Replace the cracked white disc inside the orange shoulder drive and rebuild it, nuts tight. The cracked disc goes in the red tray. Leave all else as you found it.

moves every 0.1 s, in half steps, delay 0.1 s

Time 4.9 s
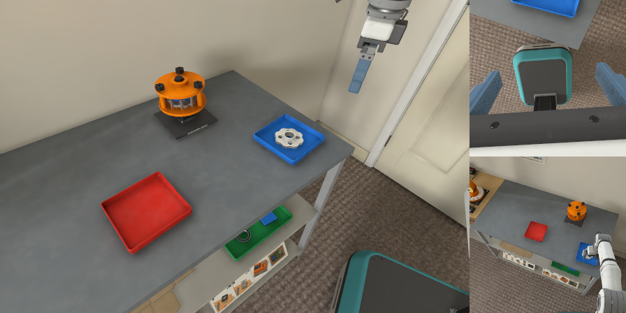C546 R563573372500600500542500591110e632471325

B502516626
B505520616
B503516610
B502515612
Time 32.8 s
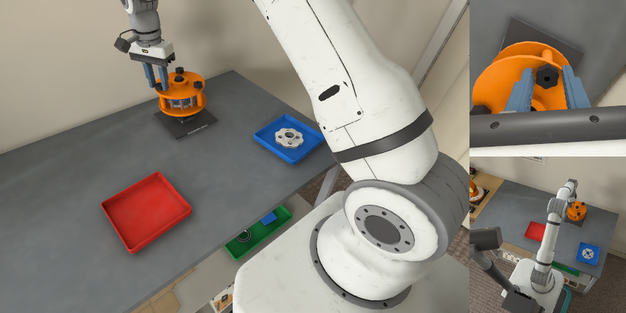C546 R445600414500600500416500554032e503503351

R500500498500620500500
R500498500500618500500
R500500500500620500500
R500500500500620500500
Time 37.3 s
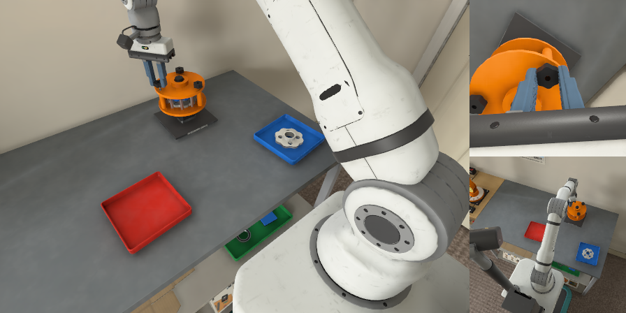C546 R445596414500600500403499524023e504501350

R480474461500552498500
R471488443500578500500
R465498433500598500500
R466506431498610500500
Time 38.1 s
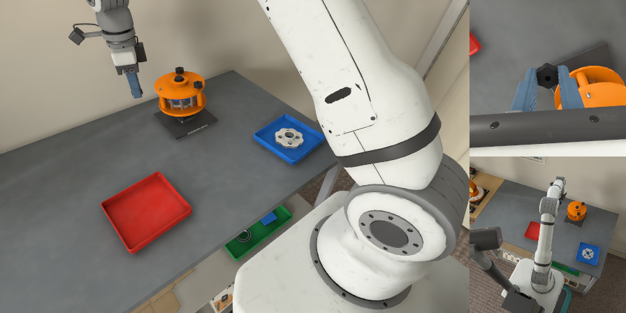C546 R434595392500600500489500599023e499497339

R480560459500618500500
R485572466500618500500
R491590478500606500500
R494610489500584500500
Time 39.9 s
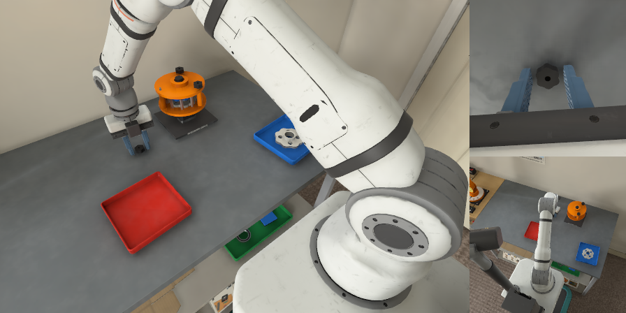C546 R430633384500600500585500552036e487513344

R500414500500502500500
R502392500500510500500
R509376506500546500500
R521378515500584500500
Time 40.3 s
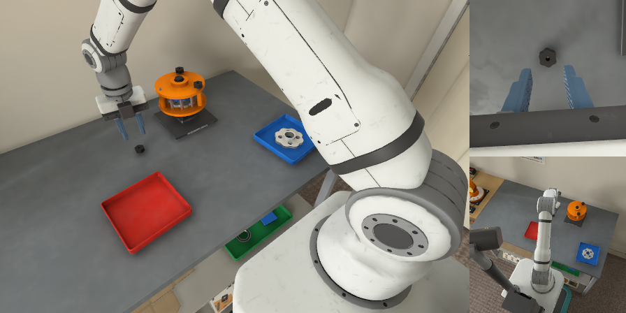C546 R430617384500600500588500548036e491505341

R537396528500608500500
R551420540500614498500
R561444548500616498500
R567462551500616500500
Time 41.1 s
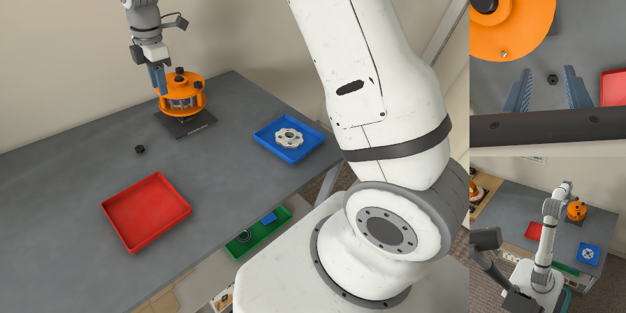C546 R453593403500600500542500409036e510491342

R581500562500610498500
R579502562500602498500
R568504554500582500500
R555504540500558500500
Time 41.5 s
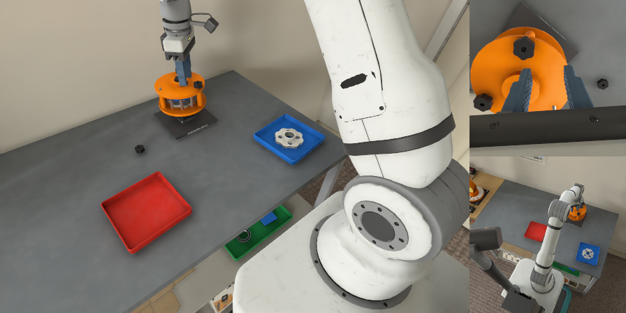C546 R469594415500600500473500404036e517492348

R530502523500530498500
R510500508500512498500
hold
hold
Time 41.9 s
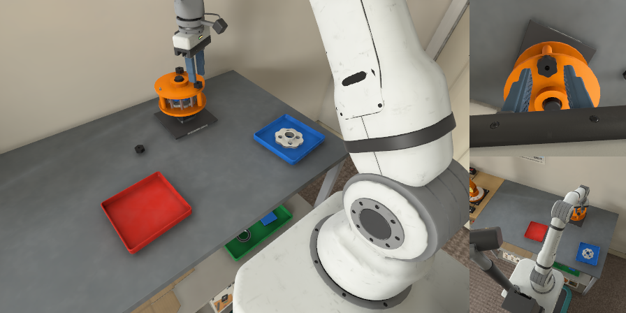C546 R473594418500600500460500408036e518492350

hold
R500512500502496500500
R502524500
R502530500500496500500
R502524500
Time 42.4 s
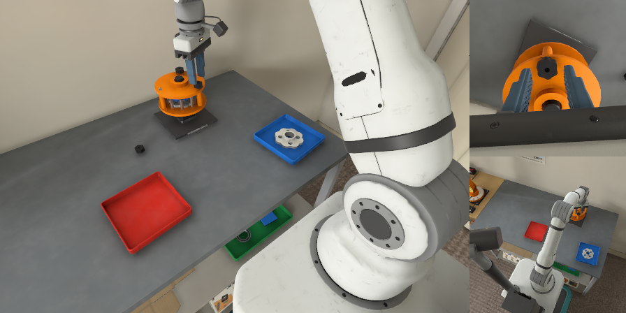C546 R473597418500600500462500408036e518493350

R500518500
R500514500
R500510500
R500504500
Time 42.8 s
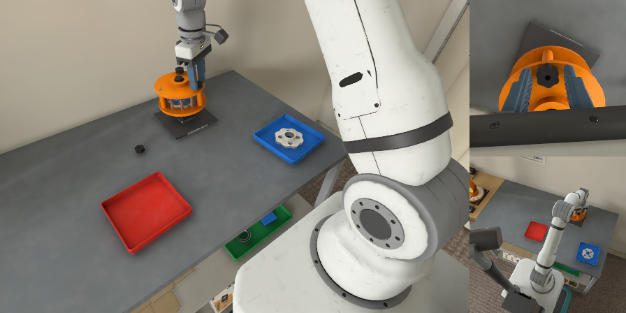C546 R473600418500600500462500407036e517494351

hold
R500498500500500500479
hold
hold
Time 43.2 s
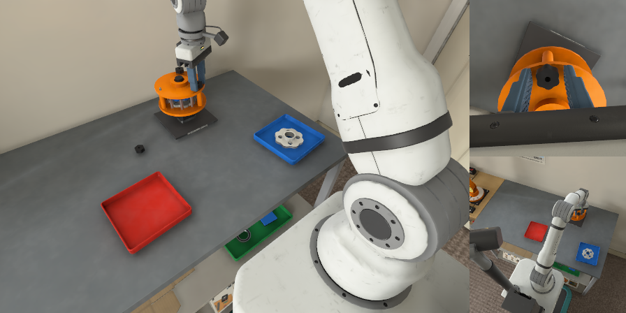C546 R473601418500600500462500407033e517494352

hold
hold
hold
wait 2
R500498500500480500500
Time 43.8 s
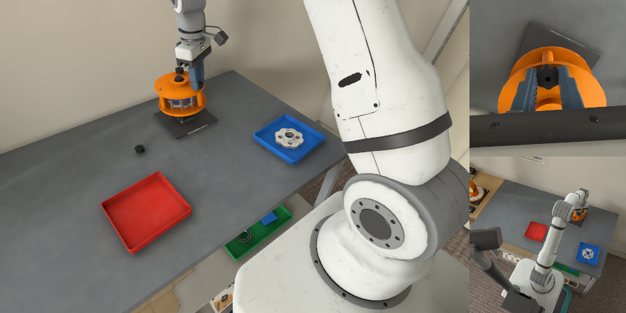C546 R473601418500600500462500407023e517494352

R500498500500456500500
R500498500500420500500
R500498500500394500500
R500498500500378502500
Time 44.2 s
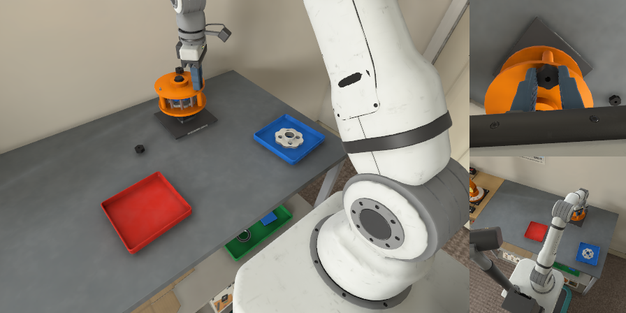C546 R473601418500600500500500400023e517494352

R500498500500372502500
R500498502500372500500
R500498502500372500500
R500498502500372500500
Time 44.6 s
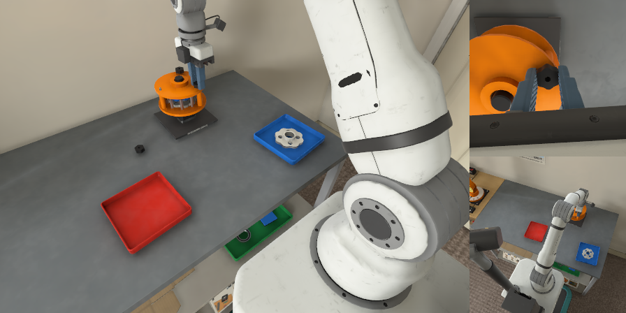C546 R473601418500600501583500444023e517494352

R500498502500372500500
R498498502500372500500
R498498502498372500500
R498498500498372500500
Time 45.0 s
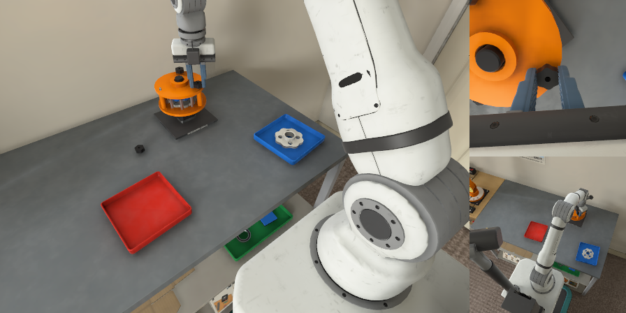C546 R473601418500600501598500518023e517494351

R498498500500372500500
R498498500500372500500
R498498500500372500500
R498498500500372500500
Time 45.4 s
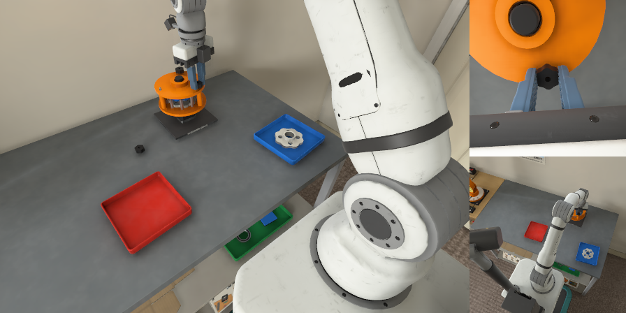C546 R473601418500600500539500592023e517494352

R498498500500374500500
R498498500500374500500
R498498500500372500500
R498498500500372500500
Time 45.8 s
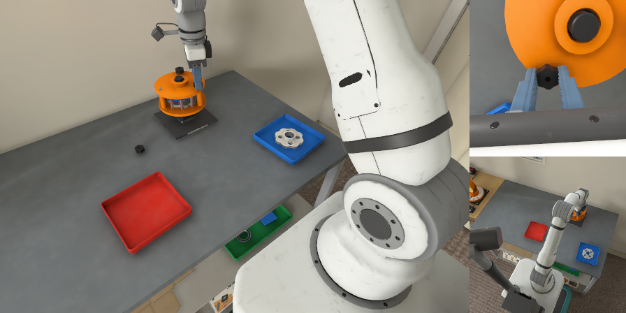C546 R473601418500600500464500593023e517494352

R498498500500372500500
R500498500500372500500
R500498500500372500500
R500498500500372500500
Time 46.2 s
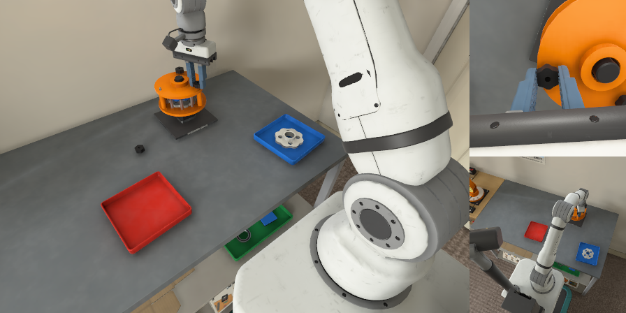C546 R473601418500600500402500521023e517494351

R500498500500382500510
R500498500500428500509
R500498500500488500500
R500498500500554500500
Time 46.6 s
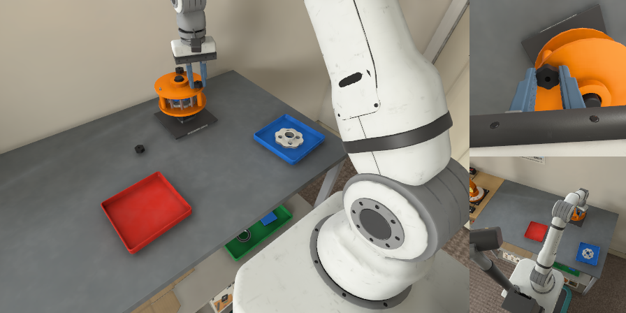C546 R473600418500600500404500470033e517494351

R500500498500598500500
R500500498500620500500
R500500500500624500500
R500500500500624500500
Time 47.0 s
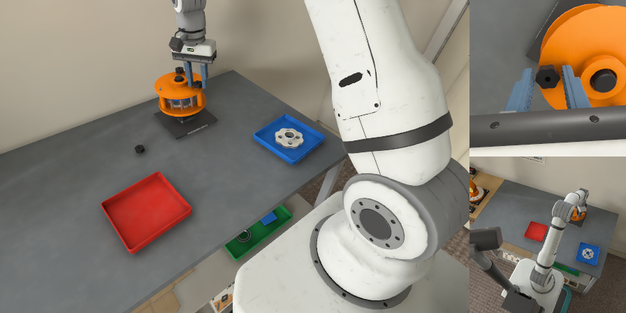C546 R473600418500600500406500533032e517494351

R500500500500624500500
R500500500500626500500
R500500500500626500500
R500500500500624500500
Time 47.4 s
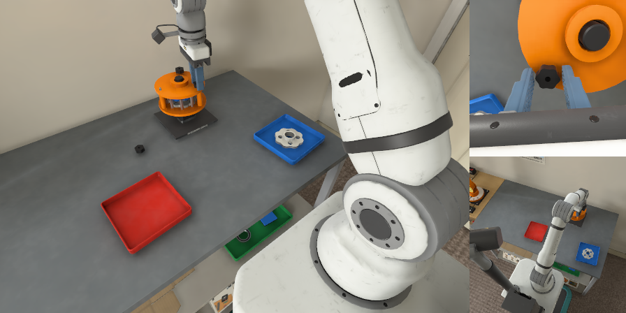C546 R473601418500600501474499597032e517494351

R500500500500624500500
R500498500500624500500
R500500500500626500500
R500500500500626500500
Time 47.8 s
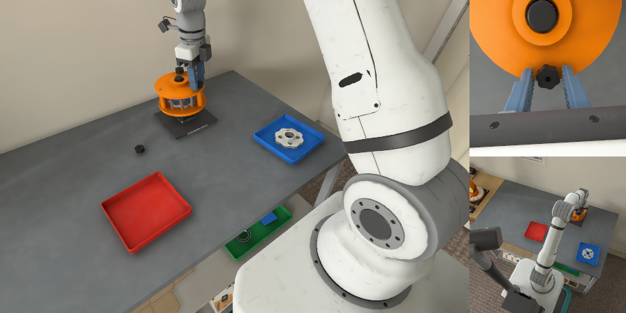C546 R473601418500600501556499583032e517494351

R500500500500624500500
R502498500500624500500
R502498500500624500500
R500498500500624500500
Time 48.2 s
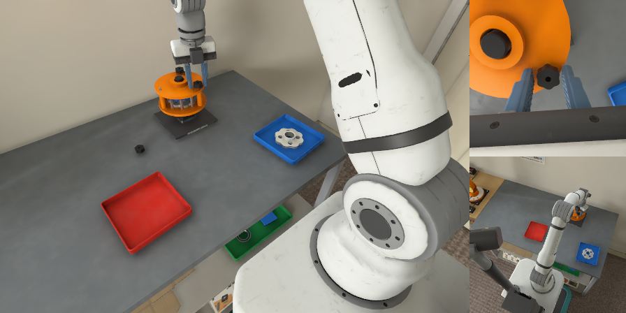C546 R473601418500600501598499522032e517494351

R500500500500624502500
R500500498500626502500
R502500498500626500500
R500498500500624500500
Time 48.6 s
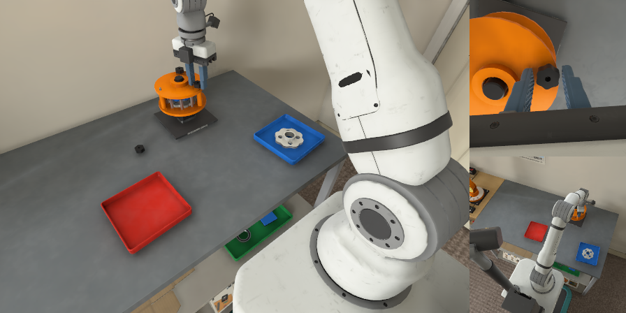C546 R473600418500600500573500432032e517494351

R498500500500624500500
R500500500500624500500
R500500500500616500468
R500500500500570500500
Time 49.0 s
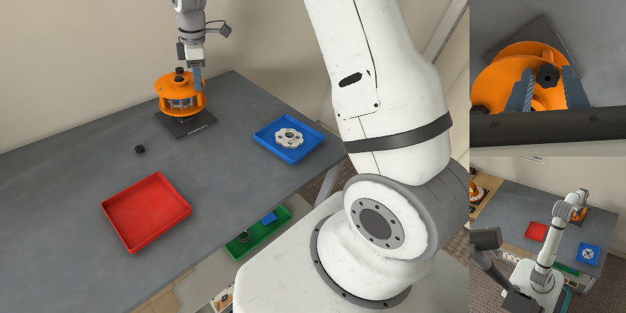C546 R473601418500600500508500400032e517494352

R500500500500512500500
R500498498500446500500
R500498500500402500500
R500498500500380500500
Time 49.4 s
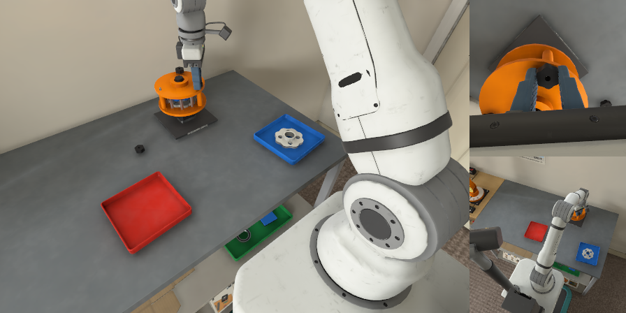C546 R473601418500600500521500402023e517494352

R500498500500376500500
R500498500500374500500
R500498500500374500500
R500498500500376500500
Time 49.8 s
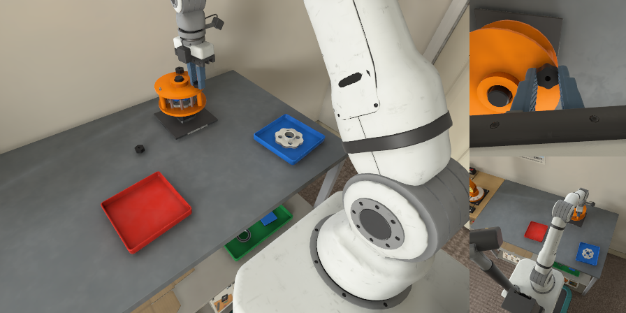C546 R473601418500600500582500443023e517494352

R500498500500376500500
R500498500500374500500
R500498500500374500500
R500498500500376500500
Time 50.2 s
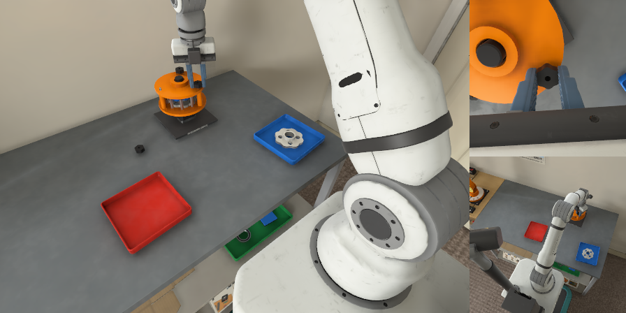C546 R473601418500600500593499536023e517494351

R500498500500376500500
R500498500500376500500
R500498500500374500500
R498498500500374500500
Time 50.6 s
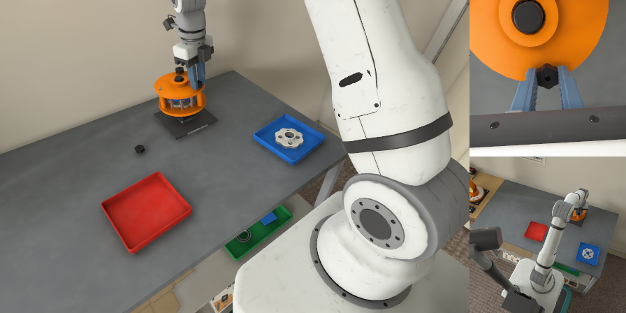C546 R473600418500600501534499594023e517494351

R498498500498376500500
R498498500498376500500
R498498500500376500500
R498498500500374500500
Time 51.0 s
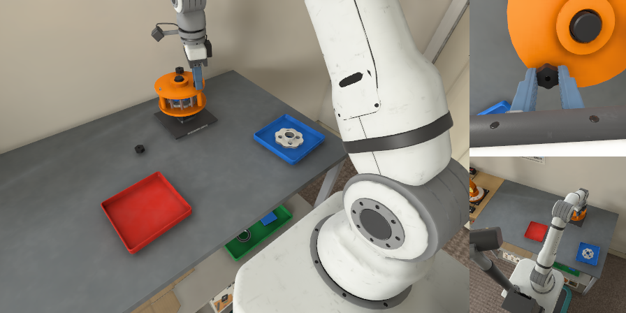C546 R473600418500600501451499587023e517494351

R498498500498374500500
R498498500498374500500
R498498500500376500500
R500498500500376500500
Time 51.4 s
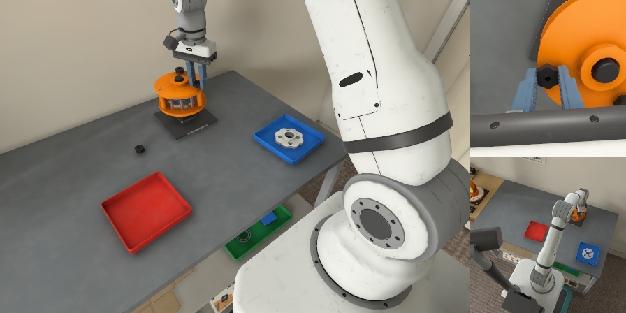C546 R473600418500600500402500520023e517494351

R500498500500384500500
R500498498500422500500
hold
hold
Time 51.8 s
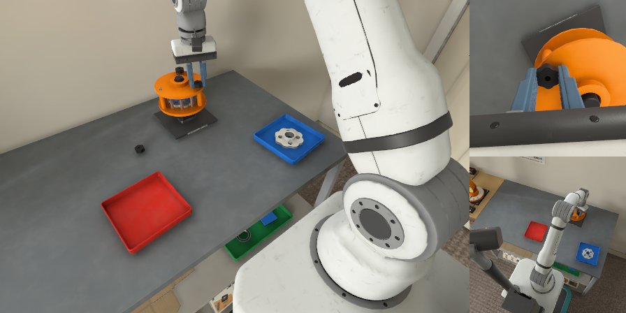C546 R473600418500600500406500465023e517494351

hold
R500498500500508500510
R500498500500522500509
R500498500500560500500
R500498498500598500500
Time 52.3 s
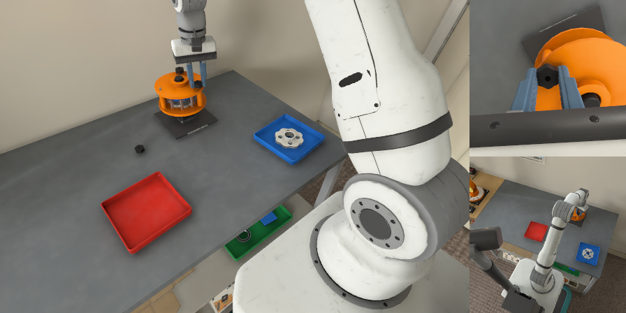C546 R473600418500600500404500471025e517494351

R500500498500620500500
R500500500500624500500
R500500500500624500500
R500500500498624500500
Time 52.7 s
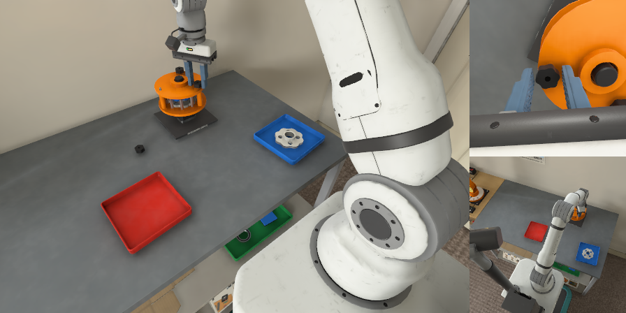C546 R473600418500600501410499543032e517494351

R500500500498624500500
R500500500500626500500
R500498500500626500500
R500498498500624500500
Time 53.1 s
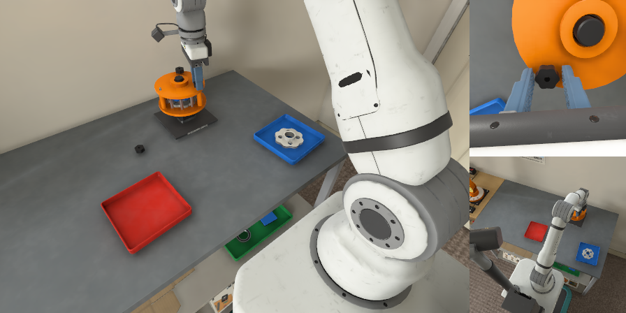C546 R473600418500600500484500599032e517494351

R500500500500624500500
R500500500500624500500
R500500500500624500500
R500498500500624500500
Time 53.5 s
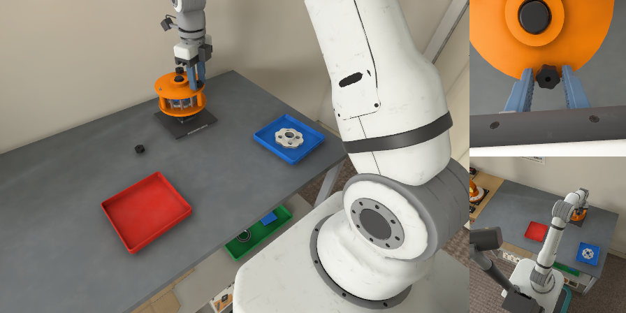C546 R472600418500600501564500577032e517494351

R500500500500626500500
R500500500500626500500
R502500498500624500500
R500498500500624500500
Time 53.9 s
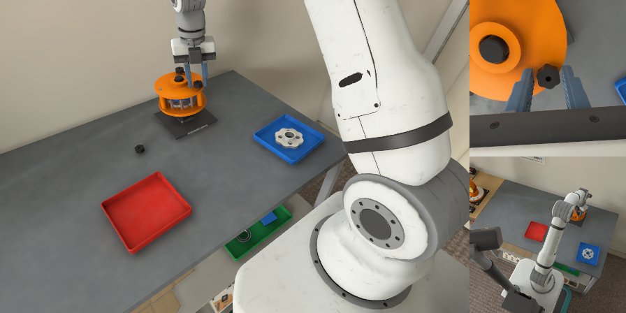C546 R473600418500600501600500501032e517494351

R500498500500624500500
R500500500500626500500
R500500498500626500500
R500500500500624500500
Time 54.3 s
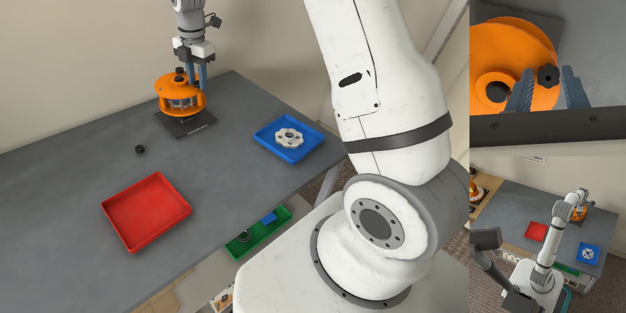C546 R473600418500600500574500432032e517494351

R500498500500624500500
R500500500500616500468
R500500500502570500500
R500500500502510500500
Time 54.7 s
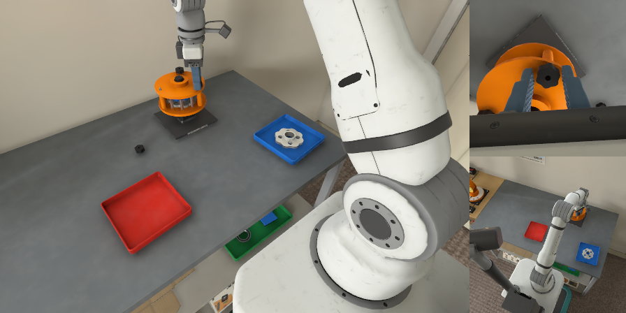C546 R473600418500600500490500400032e517494352

R500498500500446500500
R500498500500402500500
R500498500500380500500
R500498500500376500500
